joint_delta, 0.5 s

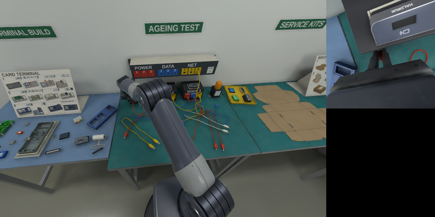R joints -29 60 48 -13 54 35, 677 293 48, 36 -1 -93, 0 -100 1, 13. Torso joints 429. Base. Head -6 47. Camera 18 146 654, 68 -7 -73, -10 -99 0

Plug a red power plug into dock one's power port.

R498488522490480511487 B501500499
